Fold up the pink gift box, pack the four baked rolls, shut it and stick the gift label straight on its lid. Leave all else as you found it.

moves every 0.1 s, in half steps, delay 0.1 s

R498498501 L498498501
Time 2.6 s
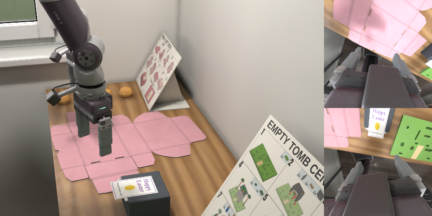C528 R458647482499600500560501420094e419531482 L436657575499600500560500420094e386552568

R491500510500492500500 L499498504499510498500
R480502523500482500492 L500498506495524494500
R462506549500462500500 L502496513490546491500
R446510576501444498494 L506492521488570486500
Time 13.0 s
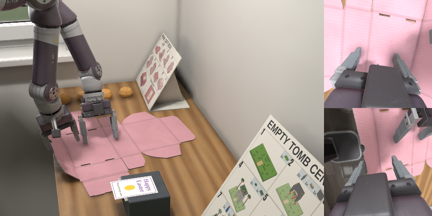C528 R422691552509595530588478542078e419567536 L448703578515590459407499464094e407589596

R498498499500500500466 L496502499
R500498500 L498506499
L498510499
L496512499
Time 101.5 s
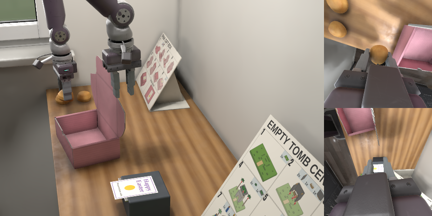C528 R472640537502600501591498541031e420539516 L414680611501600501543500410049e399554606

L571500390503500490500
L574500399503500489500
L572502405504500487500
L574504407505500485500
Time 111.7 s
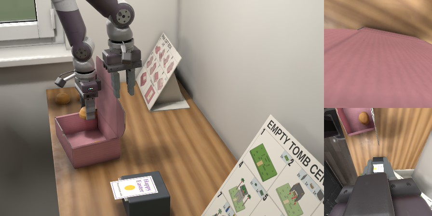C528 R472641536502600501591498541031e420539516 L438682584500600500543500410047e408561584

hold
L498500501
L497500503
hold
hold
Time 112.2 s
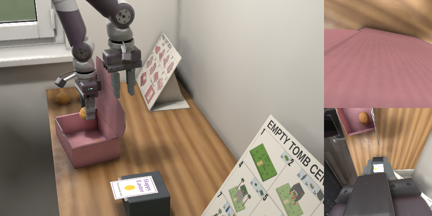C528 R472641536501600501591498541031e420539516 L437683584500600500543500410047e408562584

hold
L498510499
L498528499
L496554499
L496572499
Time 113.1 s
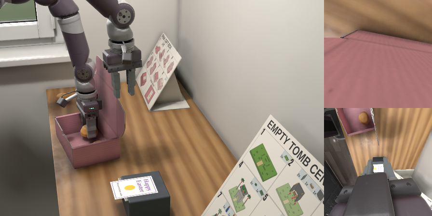C528 R472641536502600501591498541031e420539516 L437701584499600500543500410047e414577584

L498510499
L498502499500500500513
hold
L498496501
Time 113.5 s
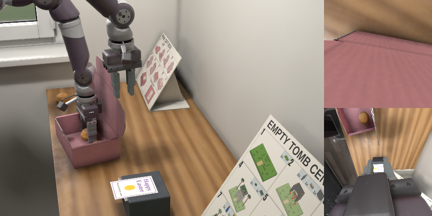C528 R472641536502600501591498541031e420539516 L437703584499600500543501410063e414580584

L498486501
L498470499
L498446499
L498424499
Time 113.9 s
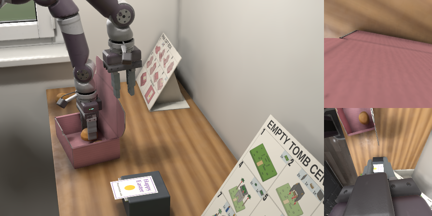C528 R472641536501600501591498541031e420539516 L437701584500600500543500410063e414577584

L498410501
L490410505500500500507
L457430533
L423456562499500502504
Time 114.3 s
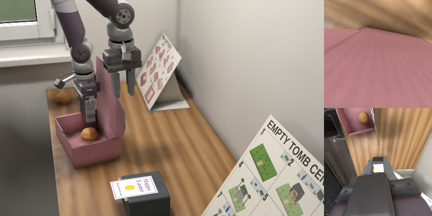C528 R472641536501600501591498541031e420539516 L436682585501600500543500410070e408562584

L404478582
L404490590
L417498603
L437500613
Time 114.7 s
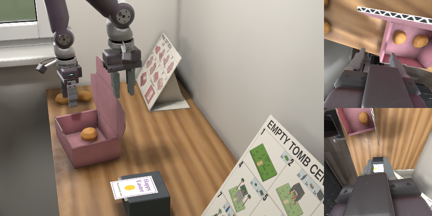C528 R472641537501600501591498541031e420540516 L420678599500600500543499410072e401553596

L463500625
L486500631502500501503
L507502629
L523504624
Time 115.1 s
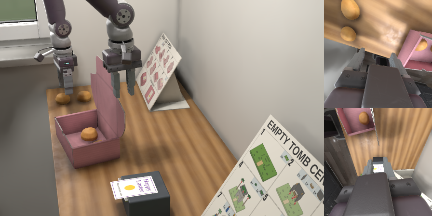C528 R472641537502600501591498541031e420540516 L413678627500600499543499410075e394553615

L533504619
L535508613
L529528590
L520548565
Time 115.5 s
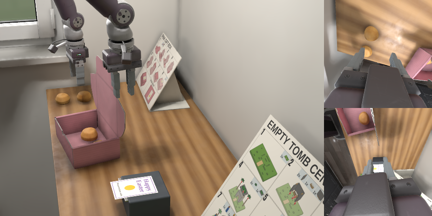C528 R472641537502600501591498541031e420539516 L420680651500600499543499410075e392560628

L511552534
L502542513
L499522502
hold
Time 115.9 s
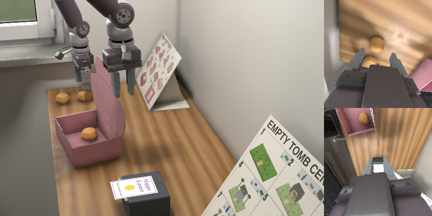C528 R472641537502600501591498541031e420539516 L422690657500600499543499410075e394572634

hold
hold
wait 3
L499498496
hold
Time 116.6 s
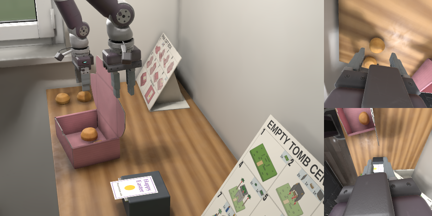C528 R472641537502600501591498541031e420539516 L422690657500600500543500410075e394572634

hold
hold
L499514502
L499532504
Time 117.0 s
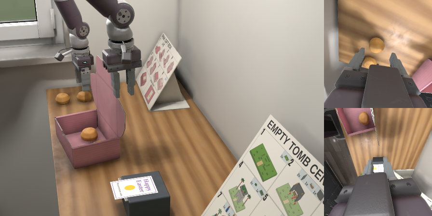C528 R472641537502600501591498541031e420539516 L422690657500600500543500410075e394572634

L498552506
L498562506
L498554501
L498534499502500499490
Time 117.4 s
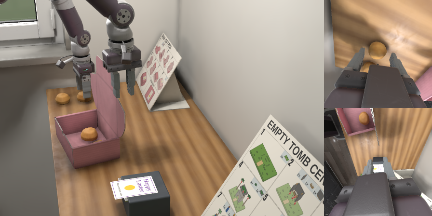C528 R472641537502600501591498541031e420539516 L422700658500600499543500410075e396582636

hold
L499502498
L499498498500500500500
L499498498500500500481
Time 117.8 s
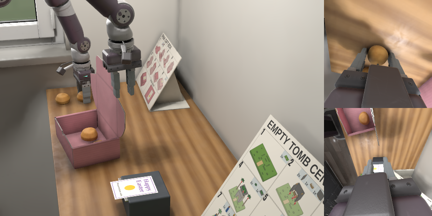C528 R472641537502600501591498541031e420539516 L422705658500600500543500410065e396586636

hold
L499494498
L499480498
L499458498
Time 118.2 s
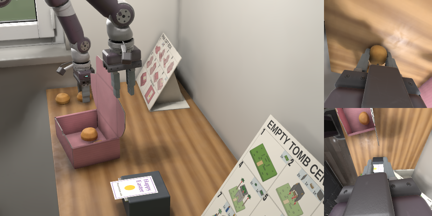C528 R472641537502600501591498541031e420539516 L422704658500600500543500410046e396585636

L497424495
L495400488
L486406462
L476430432
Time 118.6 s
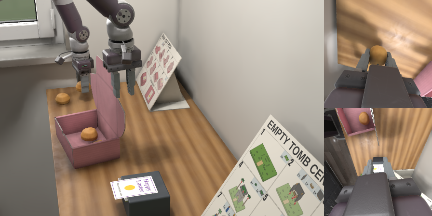C528 R472641537501600501591498541031e420539516 L422691657500600501543500410046e394573634

L467462407
L464484391
Re502504501 L463496380e518468447
Re502506501 L467498373e525474438
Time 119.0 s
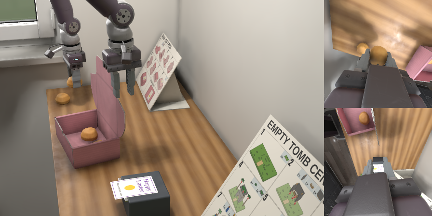C528 R472641537501600501591498541031e420539516 L417682643501600501543501410046e393559624

L485498368
L505500366
L522500363498500501500
L534502364
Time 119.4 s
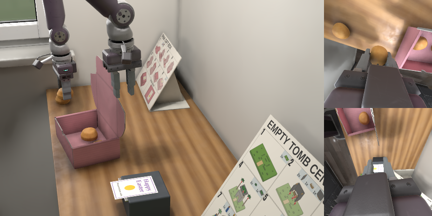C528 R472641537502600501591498541031e420540516 L413681614500600501543501410046e399555608

L541504370
L546504376
L546504382
L546504387
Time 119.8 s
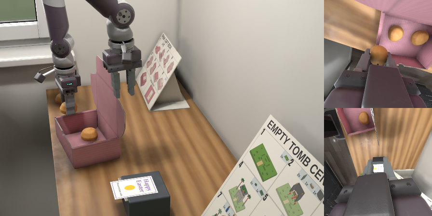C528 R472641536501600501591498541031e420540516 L421682588499600501543502410046e404557587

L546504388
L545502392
L533502416
L524500442
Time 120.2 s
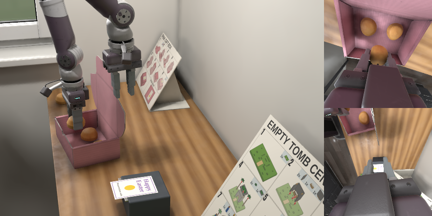C528 R472641536502600501591498541031e420540516 L431683566499600502543502410046e405561570

L511500472
hold
hold
hold
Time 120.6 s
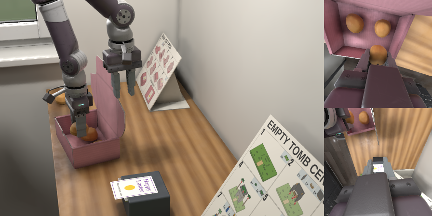C528 R472641536501600501591498541031e420540516 L434683558499600501543501410046e405562566

hold
hold
hold
L497498503
hold
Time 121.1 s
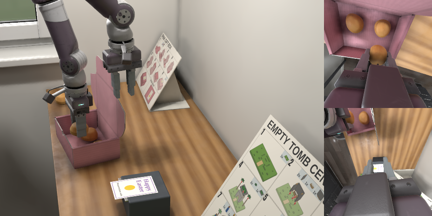C528 R472641536501600501591498541031e420540516 L434683558500600501543501410046e405562566

hold
hold
L498512499
L498530499
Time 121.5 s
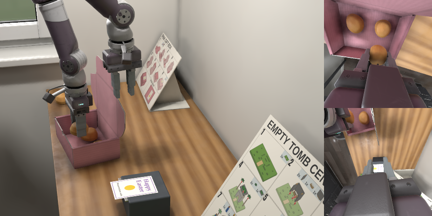C528 R472641536501600501591498541031e420540516 L434683558500600500543501410046e405562566

L496554501
L498572501
L497574503
L498560501499500498500
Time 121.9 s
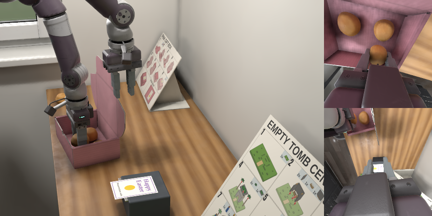C528 R472641536502600501591498541031e420540516 L434696558499600501543501410046e409571565

L498540501
L496524501499500498503
hold
L498502501500500500513
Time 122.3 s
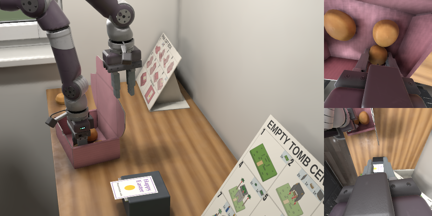C528 R472641536502600501591498541031e420540516 L434704558500600500543500410049e411580565

hold
L498496499
L498484499
L498470501
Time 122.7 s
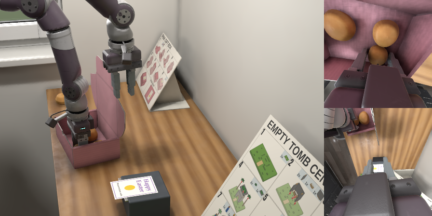C528 R472641536501600501591498541031e420540516 L434703558500600500543500410062e411580565

L498446501
L498424501
L498408499
L493406508500500500508
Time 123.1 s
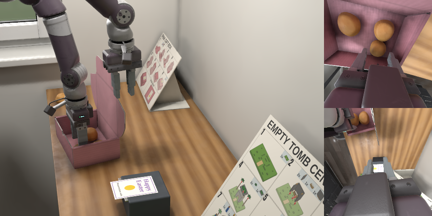C528 R472641536501600501591498541031e420540516 L434691558500600500543500410062e409571565

L477428549
L457456594500500500504
L447480614
L449490616
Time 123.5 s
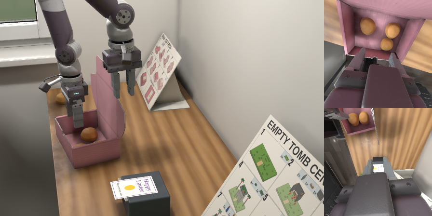C528 R472641536501600501591498541031e420540516 L429678570501600499543499410071e403557573

L447498616501500502500
L446498617
L446498624504500501503
L448500631
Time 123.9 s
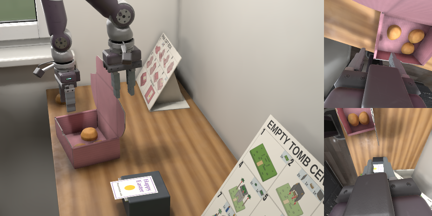C528 R472641537501600501591498541031e420540516 L420678591500600499543499410071e401553590

L455502630
L460504628
L463502625
L463502623
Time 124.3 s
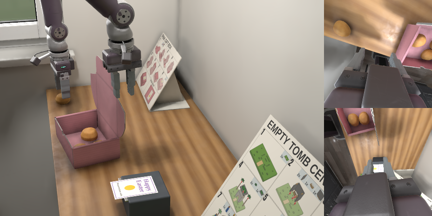C528 R472641537502600501591498541031e420540516 L410679620500600499543499410074e395553611

L464502621
L466508615
L471526598
L478546573
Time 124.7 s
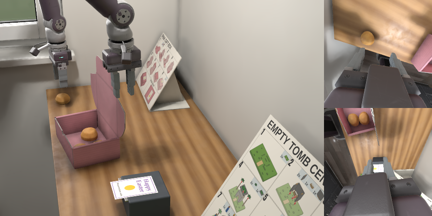C528 R472641537502600501591498541031e420540516 L404680644501600499543499410074e387556628

L488550540
L493542515
L498524501
hold
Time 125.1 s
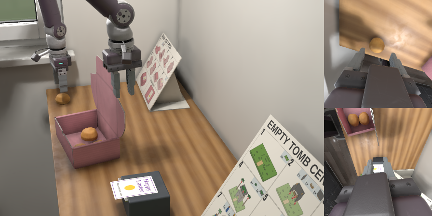C528 R472641537502600501591498541031e420540516 L402690652500600500543500410074e386565636

hold
hold
hold
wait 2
L499498496
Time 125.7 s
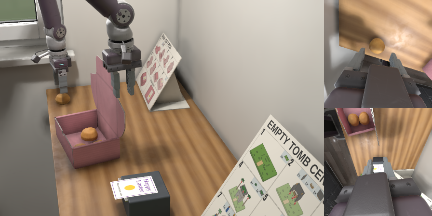C528 R472641537502600501591498541031e420540516 L402690652500600500543500410074e386566636

hold
hold
hold
L499514502
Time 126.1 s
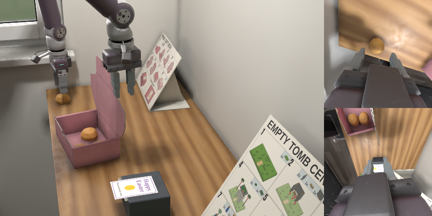C528 R472641537502600501591498541031e420540516 L402690651500600500543500410074e387566636

L499532504
L499552504
L498562501
L498552501
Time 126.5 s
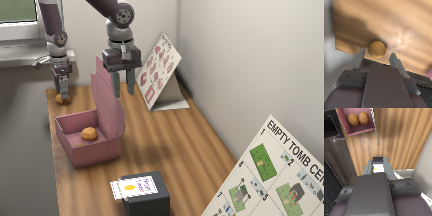C528 R472641537502600501591498541031e420540516 L402698652500600500543500410074e388572638

L498532499500500500490
L499512498
hold
hold
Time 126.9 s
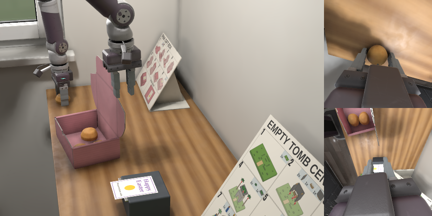C528 R472641537502600501591498541031e420540516 L402705652500600500543500410064e389579640

L498498499500500500482
hold
L500496500
L500480500
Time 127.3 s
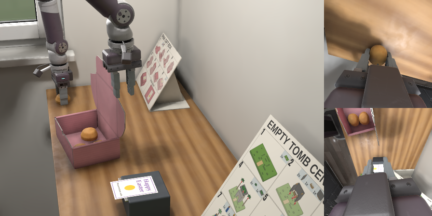C528 R472641537502600501591498541031e420540516 L402705652500600500543500410046e389579640

L499458498
L499424496
L502402488
L509406463
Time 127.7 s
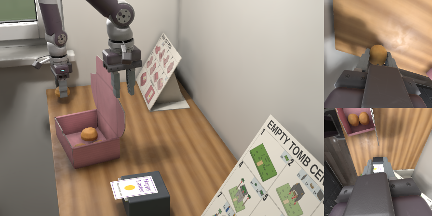C528 R472641537501600501591498541031e420540516 L402694652500600500543500410046e388572638

L516430434500500500500
L524460407
L531484390
Re502504501 L535496375e552490424
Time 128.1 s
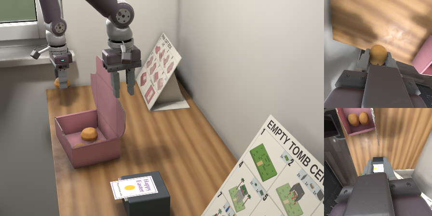C528 R472641537502600501591498541031e420540516 L406681638500600501543501410046e388557627

L538500367
L537502369
L536504373
L532504378
